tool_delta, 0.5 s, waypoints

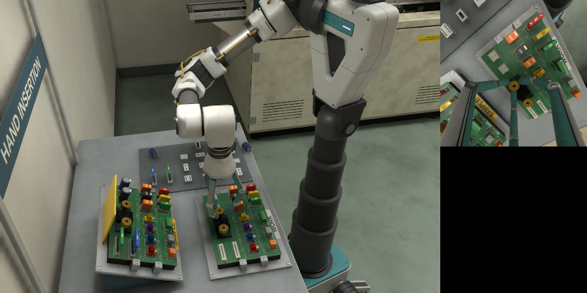R -9 827 778, -1 100 -2, 57 -1 -82, 25, tips 0 -18 199, 17 10 200, -16 10 200. Base. Camera 892, 0 61 79, 100 1 0

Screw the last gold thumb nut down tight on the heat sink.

R500500500500500488507t500496500i503501500m496502499 B500500500
